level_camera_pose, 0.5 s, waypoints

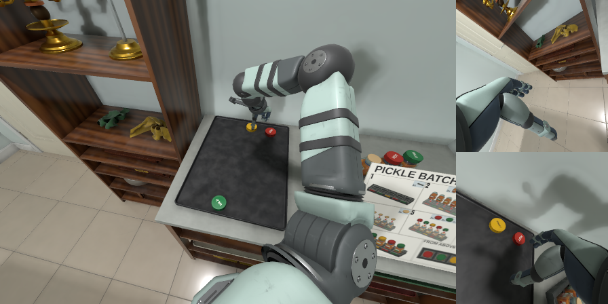R 133 481 588, 0 100 0, 67 0 74, 69, tips 13 -2 105, 20 80 105, 5 80 105, -8 34 55. L -382 319 33, 0 100 0, 62 0 -78, 81, tips 13 10 103, 18 -89 104, 3 -89 105, -11 -90 102. Base. Head -39 49. Camera 641, 0 75 66, 100 0 0
R533620397500600500567500574069t500500500i500500500m500500500r500500500 L404580258500600500562500422081t500500500i500500500m500500500r500500500 B500500500 E500500

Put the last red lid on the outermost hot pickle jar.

R557643423500600499534501594069t500499500
